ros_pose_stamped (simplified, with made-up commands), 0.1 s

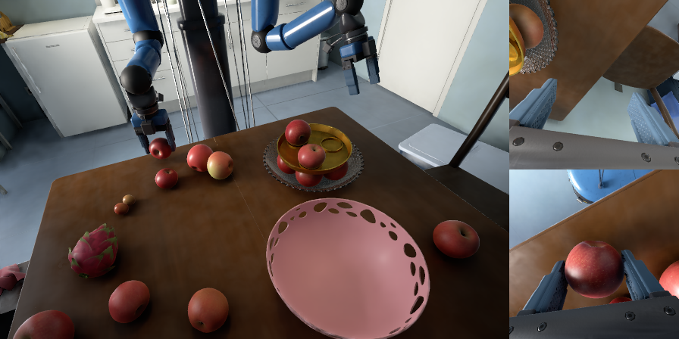R 257 -239 53, 0 0 -100, 21 98 0, 70. L 382 388 195, 39 16 -90, -39 92 0, 94. Base. Camera 1023 -126 544, -74 18 -65, 29 95 -6
right_pose: {position: {x: 0.2574, y: -0.2387, z: 0.0530}, orientation: {x: 0.104, y: 0.995, z: 0.000, w: 0.001}}
right_gripper: {position: 0.0699}
left_pose: {position: {x: 0.3819, y: 0.3877, z: 0.1947}, orientation: {x: -0.193, y: 0.957, z: 0.043, w: 0.214}}
left_gripper: {position: 0.0938}
base: {forward: 0.0000, left: 0.0000, turn_left: 0.000}

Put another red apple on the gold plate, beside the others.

right_pose: {position: {x: 0.2684, y: -0.2196, z: 0.0893}, orientation: {x: 0.100, y: 0.995, z: 0.003, w: 0.016}}
right_gripper: {position: 0.0654}
left_pose: {position: {x: 0.3819, y: 0.3878, z: 0.1948}, orientation: {x: -0.193, y: 0.957, z: 0.043, w: 0.214}}
